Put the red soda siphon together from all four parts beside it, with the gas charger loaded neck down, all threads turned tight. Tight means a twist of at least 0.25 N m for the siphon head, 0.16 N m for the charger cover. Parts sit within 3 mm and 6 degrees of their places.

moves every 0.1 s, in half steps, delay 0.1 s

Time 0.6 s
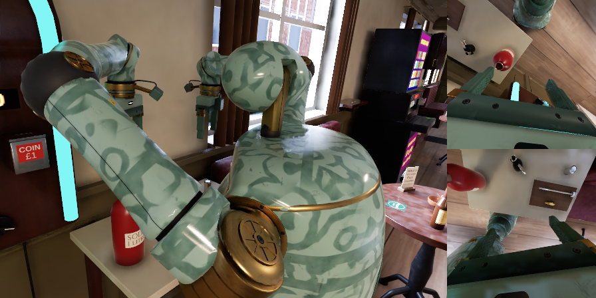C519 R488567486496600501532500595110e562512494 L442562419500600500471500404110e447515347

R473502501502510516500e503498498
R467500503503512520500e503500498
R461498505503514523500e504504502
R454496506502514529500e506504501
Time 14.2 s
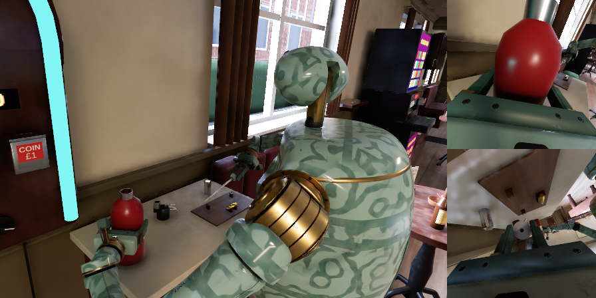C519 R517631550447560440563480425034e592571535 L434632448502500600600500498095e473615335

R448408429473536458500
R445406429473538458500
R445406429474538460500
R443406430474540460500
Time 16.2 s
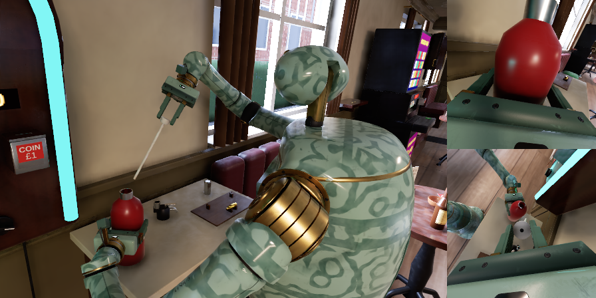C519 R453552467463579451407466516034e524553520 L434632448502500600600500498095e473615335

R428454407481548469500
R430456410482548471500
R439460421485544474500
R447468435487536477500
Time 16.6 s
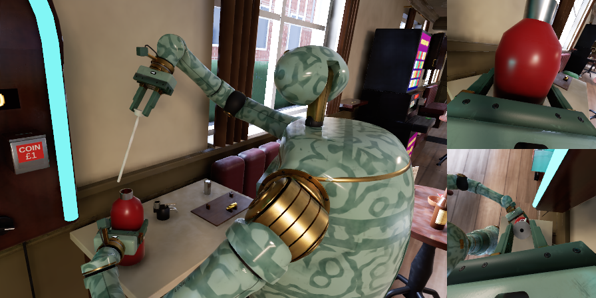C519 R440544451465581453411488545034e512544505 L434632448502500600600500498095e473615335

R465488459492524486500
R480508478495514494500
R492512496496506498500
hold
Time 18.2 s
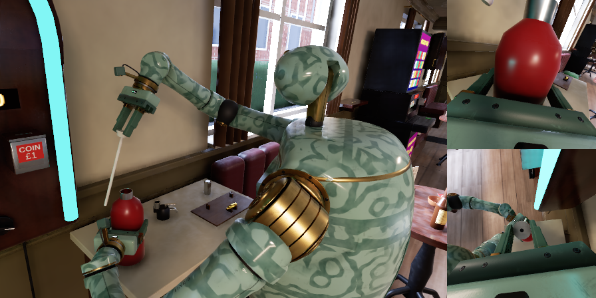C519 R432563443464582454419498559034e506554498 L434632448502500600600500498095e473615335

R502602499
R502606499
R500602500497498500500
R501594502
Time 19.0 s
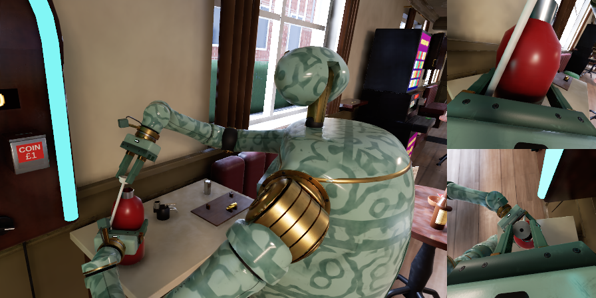C519 R432594442464580453419497558034e510577501 L434632448501500600600500499095e473615335

hold
hold
hold
R500518510
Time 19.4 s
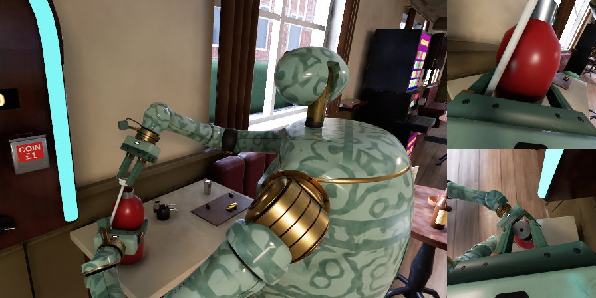C519 R432595442464580453419498558034e510577501 L434632448501501600600500499095e473615335

R499524516504500495500
R500532520
R500536520504502495500
R502540516504502495500
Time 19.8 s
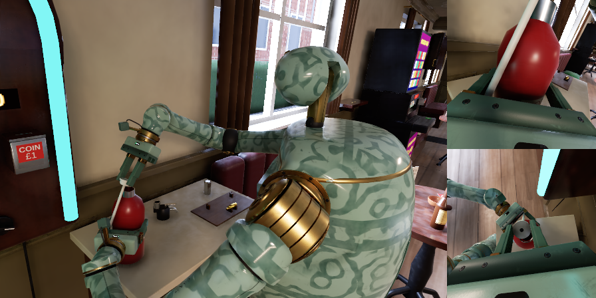C519 R433597444465581453418498558035e510578502 L434632448501501600600500499093e473615335

R501536512
R502536509
R501534507
R499532506 L496500495502500499490
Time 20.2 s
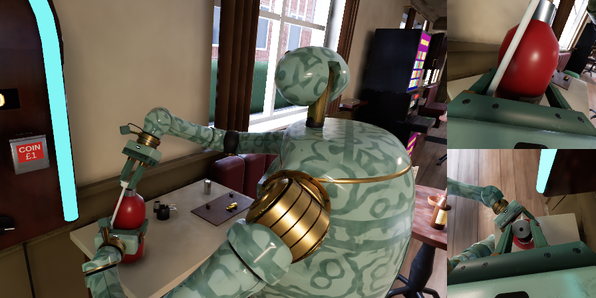C519 R433599445464581453418498558035e511579503 L434632448501501600600501499093e473615335

hold
hold
R501524507
hold
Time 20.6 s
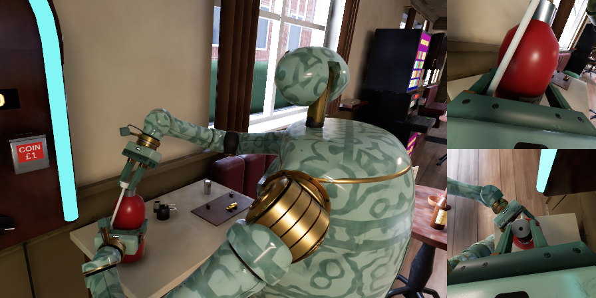C519 R433600445465581453419498558034e511580503 L434632448501500600600500499093e473615335

R501522507
hold
hold
R501514507
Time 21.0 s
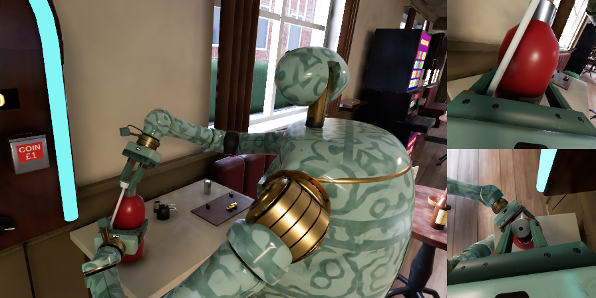C519 R433600445465581453419498558034e511580503 L434632448501500600600500499093e473615335

R502504509
R502496509
R505486509
R507474512 L498500494
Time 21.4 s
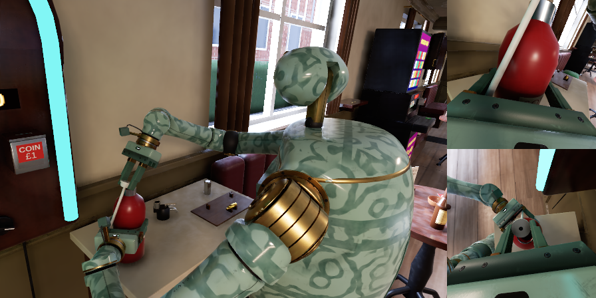C519 R433600446466582454419499558034e511579503 L434632449502501600600501498093e472615335

R509460515500500500500
R512456519
R513452520
R514446522
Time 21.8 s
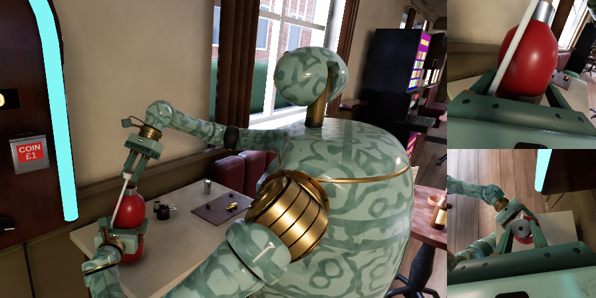C519 R435593448466582454419499558034e511576505 L434631449502500600600501498093e473615335

R516438523
R517434525
R517432522
R516432518503502498500
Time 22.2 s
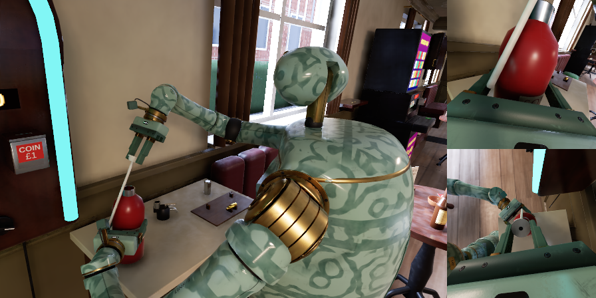C519 R438580453466582454419499558034e513569508 L434632448501499600600500499093e473616335

R513432513505504494500
R510432503511506489500
R508432494515508486500
R506432488519512485500
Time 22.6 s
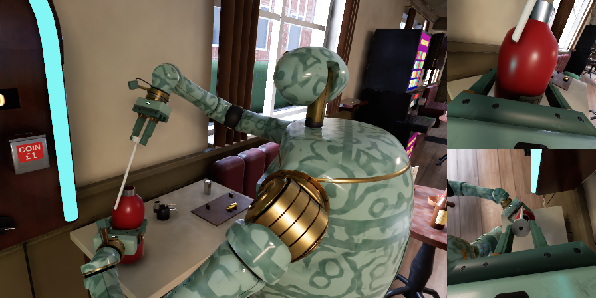C519 R440564455470587461421500561034e511552506 L434632448501499600600500499093e473616335

R505434486519512485500 L502500499497500500517
R503436490521514484500
R502442496522516483500 L500500500
R501456502519518485500
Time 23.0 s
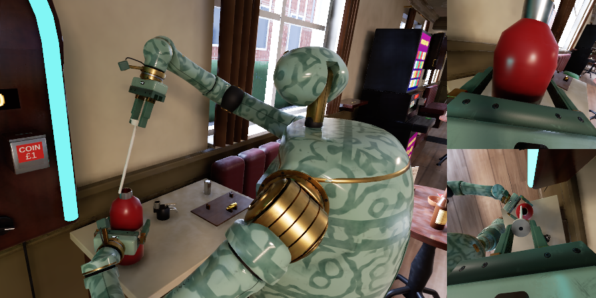C519 R441551453478594476427501569034e509534495 L434632448501500600600500499110e473615335

R499472506514514489500
R499486506508508494500
hold
hold
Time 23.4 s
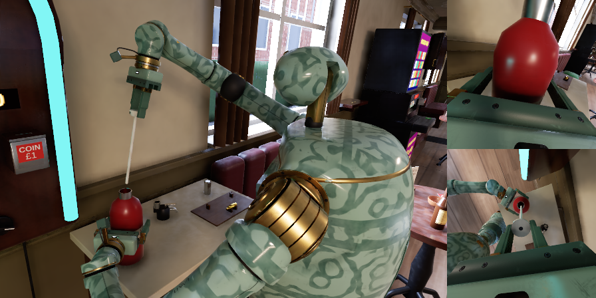C519 R441547453482597483432500574034e509528488 L434632448501500600600500499110e473615335

hold
hold
hold
hold
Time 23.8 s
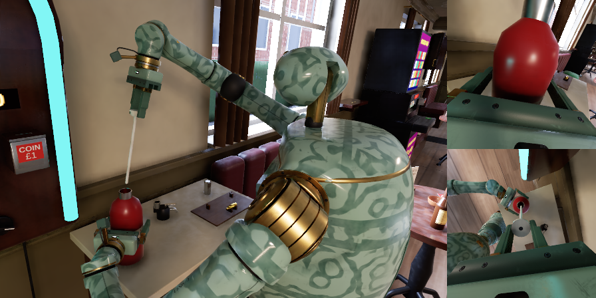C519 R441547453481597483432500573034e509528488 L434632448501500600600500499110e473615335

R502502499
hold
hold
hold
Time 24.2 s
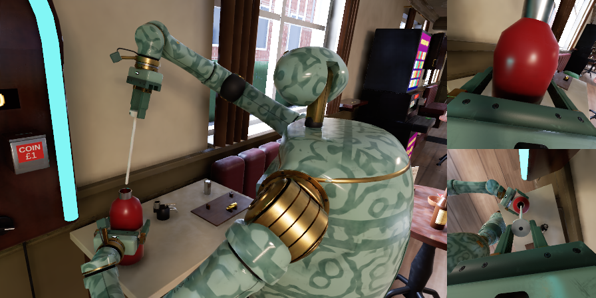C519 R441548453481597483432500573034e509528489 L434632448501500600600500499110e473615335

R501508494 L498498501
R500518490 L497498502500500500476
R497530490
R494538489502500499500 L500500500
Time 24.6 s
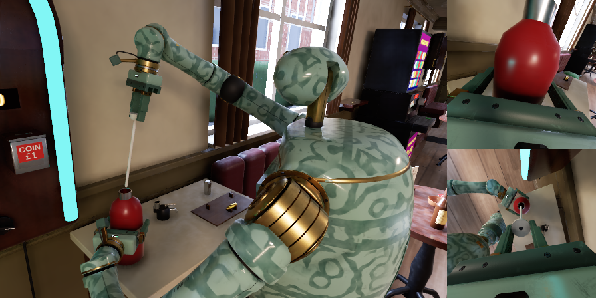C519 R440551452481597484432499574034e508530489 L433632448501500600600500499092e473615335

R493544488502500496500
R492548486504500495500
R489558486506500495500
R484572482509500493500 L502500499500500500490
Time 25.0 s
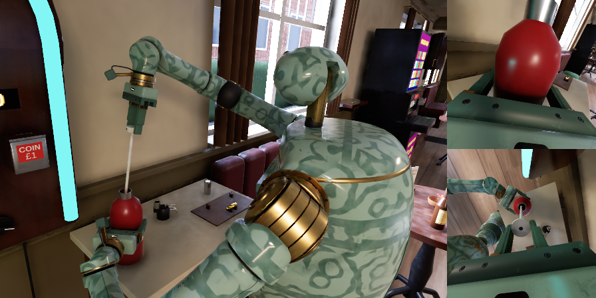C519 R438562449485598486432500574034e505536488 L433632448501500600600500499093e473615335

R481580479513500490500
R481582479511500489500
R488584484509500493500
R493586491506500495500
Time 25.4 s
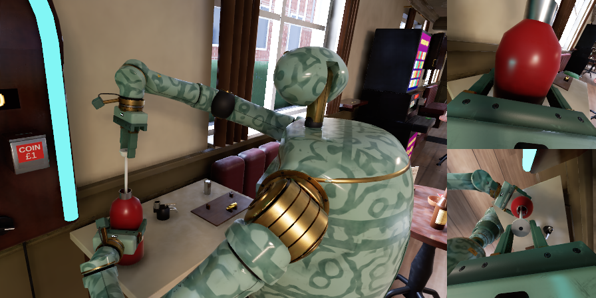C519 R435577446492599493432499574034e501540482 L433632448501500600600500499093e473615335

R496588495505500496500e488558497
R498582497
R499564496
R502542499
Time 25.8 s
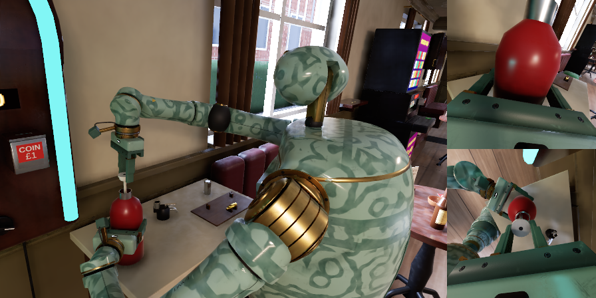C519 R433596445494600497432498574034e499553481 L433632448501500600600500499093e473615335

R502520499500500500500
hold
hold
hold
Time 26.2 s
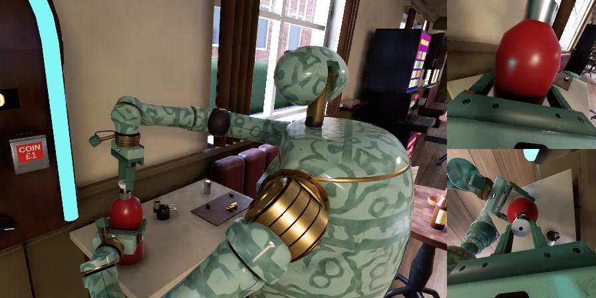C519 R434599445494600497432499574034e499555481 L433632448501500600600500499093e473615335

hold
hold
hold
hold
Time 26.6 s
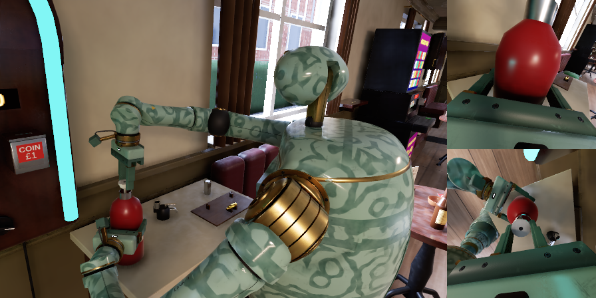C519 R434599445494600497432499574034e499555481 L433632448501500600600500499093e473615335

hold
R494502499502500496500
R490506500505500494500
R488512497507500492500
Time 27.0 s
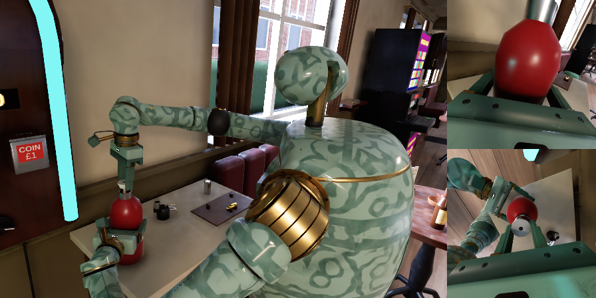C519 R433599445496600497432499574034e498555480 L433632448501500600600500499093e473615335

R489514499505500494500
R494512499
R498510501502500499500
R500506500
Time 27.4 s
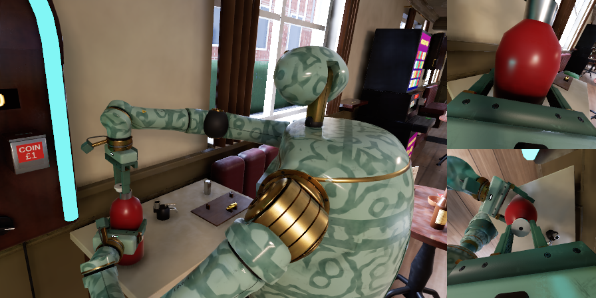C519 R431602444500600500432500573034e497555472 L433632448501500600600500499093e473615335

hold
hold
hold
R507494502498500501500
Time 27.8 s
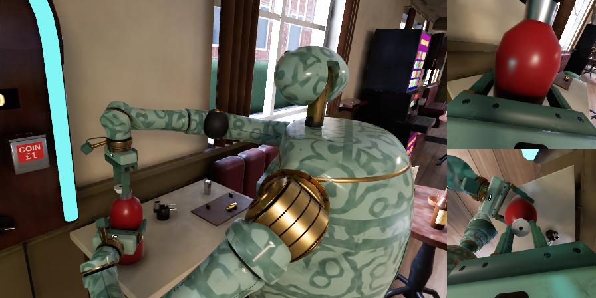C519 R431602444500600500432500573034e497555472 L433632448501500600600500499093e473615335

R511490504498500504500
R513492507496500505500
R513498507495500506500
R510504503496500505500
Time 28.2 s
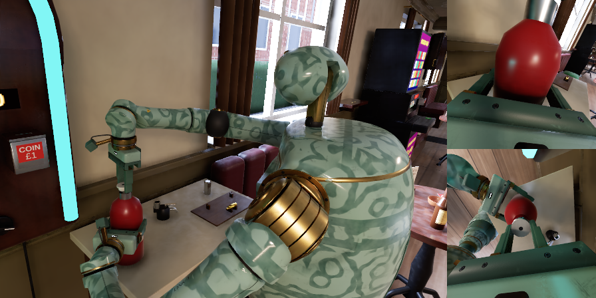C519 R433601446496600498432499574034e498556479 L433632448501500600600500499093e473615335

R506508501
R502508499
hold
hold
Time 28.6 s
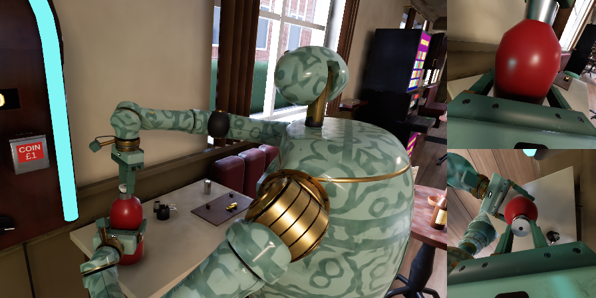C519 R434602446495600498432499574034e499557481 L433632448501500600600500499093e473615335

R502500499500500500520
hold
hold
hold
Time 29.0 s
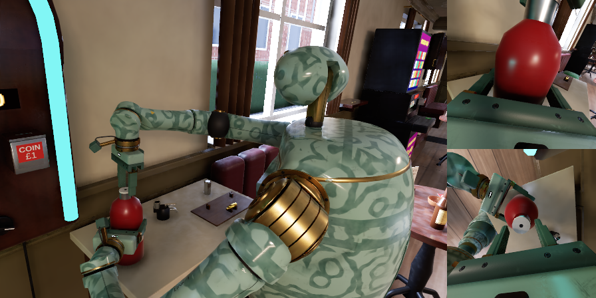C519 R434603446496600498432499574054e498557481 L433632448501500600600500499093e473615335

hold
hold
R500482500
R501464502500500503524
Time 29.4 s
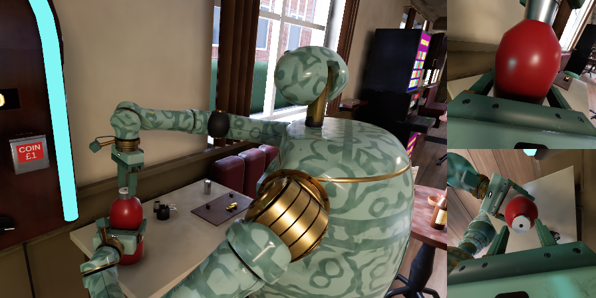C519 R434602446496600498432499574054e499556481 L433632448501500600600500499093e473615335

R503448508
R506450521
R511490547502500499500
R518542569500498497500
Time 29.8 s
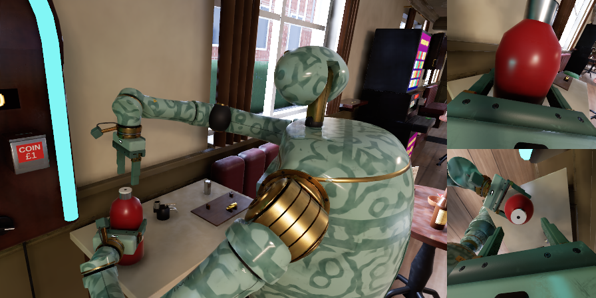C519 R435594450494600498432498573078e500552485 L433632448501500600600500499093e473615335

R523574588500498497500
R524578593500498497500
R525576594502498496500
R525576594502496496500
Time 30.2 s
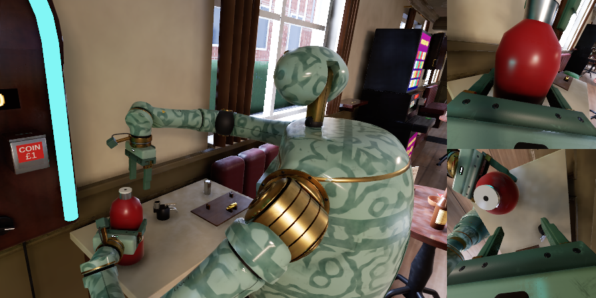C519 R439610469496600498431499572078e506561499 L433632448501500600600500499093e473615335

R525572594
R526570596502498499500
R528568598502498499500
R526566596502498496500
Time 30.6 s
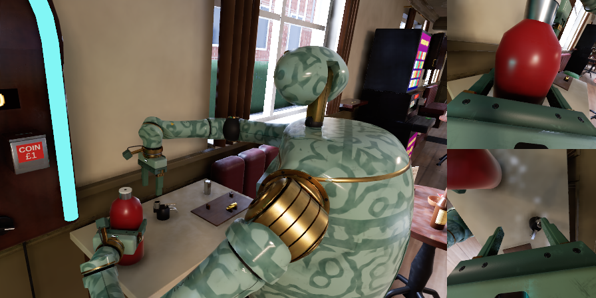C519 R444623487498600499430499571078e512567508 L433632448501500600600500499093e473615335

R521560582
R517552565502498499500
R511540540
R505530516
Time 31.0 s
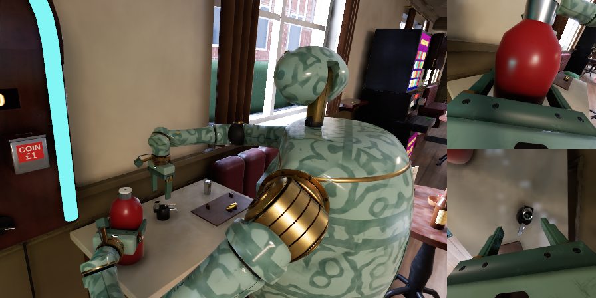C519 R448635503499600500429500570078e519573514 L433632448501501600600500499093e473615335

R502518503
R502506499
hold
hold
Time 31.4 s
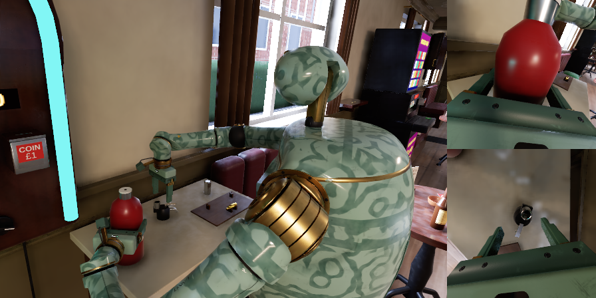C519 R449638504499600500428499570078e520575514 L433632448501501600600500499093e473615335

hold
R501518504500502500500
R502538506
R503558508499502498500
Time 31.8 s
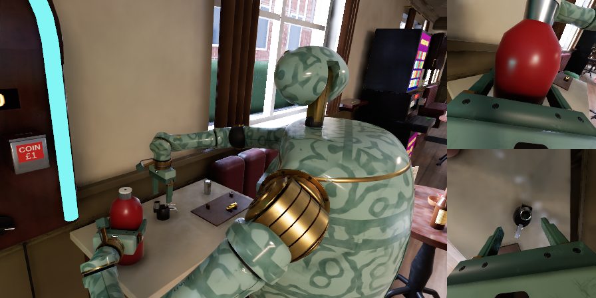C519 R449641504499600500429499571078e520576514 L433632448501501600600500499093e473615335

R504566505499502498500
R501566502
R500560500
R502546499
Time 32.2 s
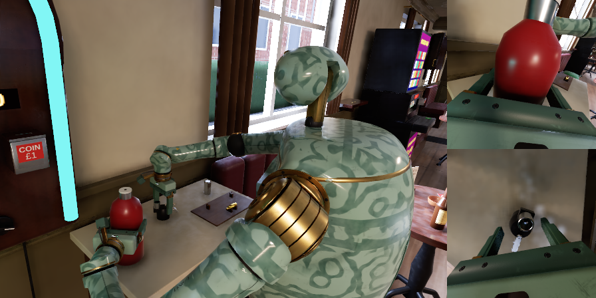C519 R449656505501600499430501571078e519584510 L433632448501501600600500499093e473615335

R502530499
R500514500
hold
R500500500
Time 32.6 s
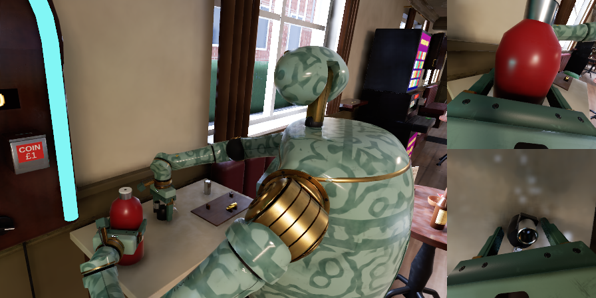C519 R449660505500600500430500571078e518586508 L433632448501500600600500499093e473615335

R502500499500500500465
hold
R500498500
hold
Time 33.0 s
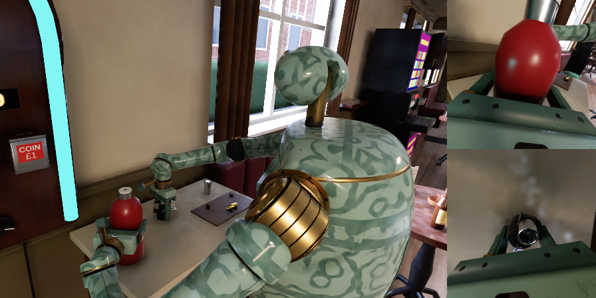C519 R449660505500600500430501571051e518587508 L433632448501500600600500499093e473615335

hold
hold
R502480499
R502458499
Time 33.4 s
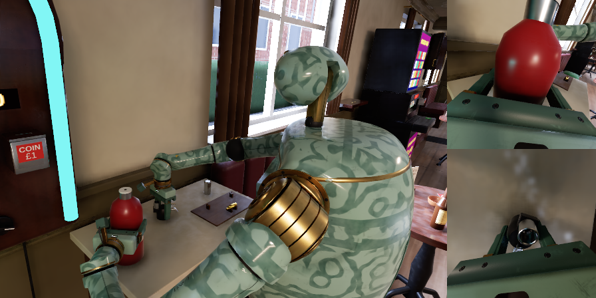C519 R449659505500600500430501571051e518586509 L433632448501500600600500499093e473615335

R500438497500492500500
R499428493502480499500
R495424484502454499500
R492428473502430499500
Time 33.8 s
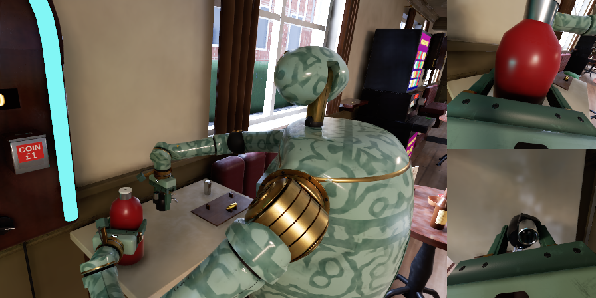C519 R448645504500600500419500559051e519578512 L433632448501500600600500499093e473615335

R491436466499412498500
R492438463499404498500
R489442463500402500500
R489442463502402499500
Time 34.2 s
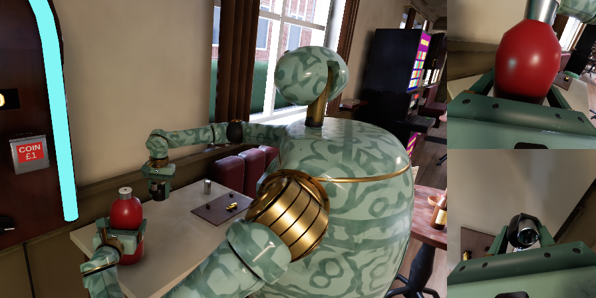C519 R447633497500600500400500505051e517571512 L433632448501500600600500499093e473615335

R488440461500400497500
R489440463499398498500
R491442462500400500500
R491442462500400500500
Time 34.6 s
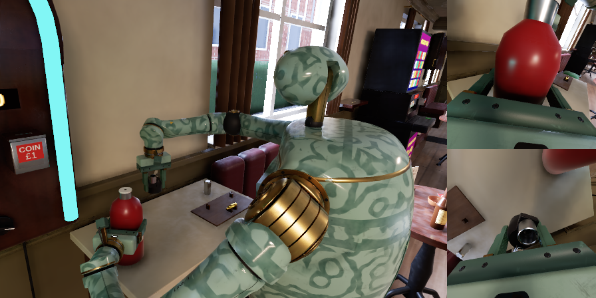C519 R444620488500600500428500431051e512559508 L433632448501500600600500499093e473615335

R488444459502400499500
R487446460500400497500e482466471
R486446455500400497500
R486448453499400498500
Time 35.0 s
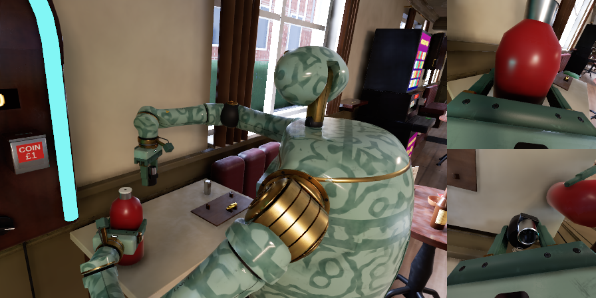C519 R441609480500600500491500400051e509552502 L433632448501500600600500499093e473615335

R485452448500400500500
R485456448500400500500
R484458447499400498500
R483458442500398497500
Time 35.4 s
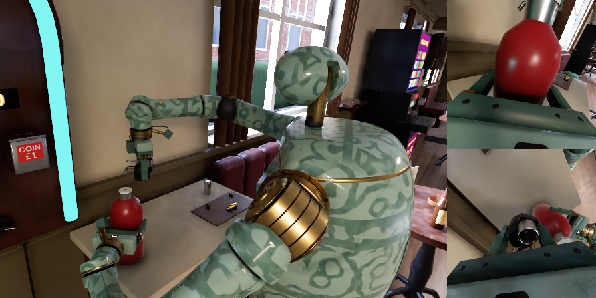C519 R438600469500600500559500419051e505545494 L433632448501500600600500499093e473615335

R482460441502400499500
R482462441500402500500
R485466448500414500500
R488476459499428498500
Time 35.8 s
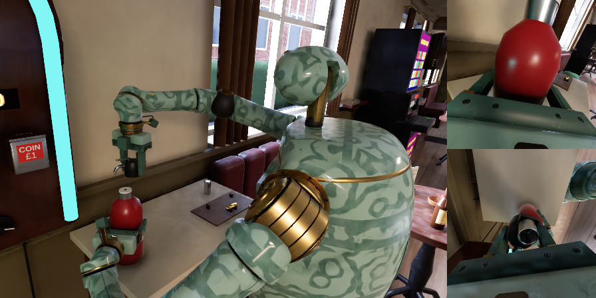C519 R434592457500600500597500475051e501540482 L433632448501500600600500499093e473615335

R492492473500450500500
R495508484500472500500
R499510493500488500500
hold
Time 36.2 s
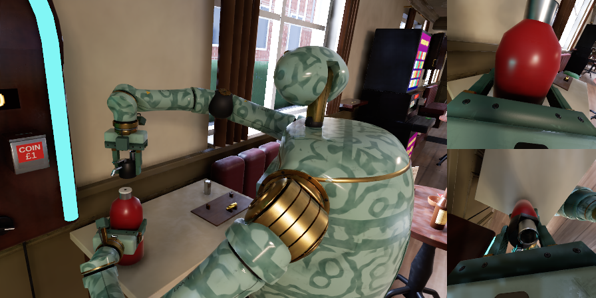C519 R433592453500600500600500499051e500540478 L433632448501500600600500499093e473615335

hold
hold
hold
R501506484
